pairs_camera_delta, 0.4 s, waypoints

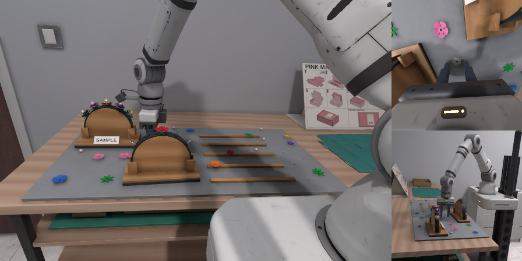R -138 41 678, -6 91 40, -1 -41 91, 33. Base. Camera 367, 5 -91 -41

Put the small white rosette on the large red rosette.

position x=-2 y=+19 z=+8 rotation rx=+0.0 ry=+0.4 rz=+0.2
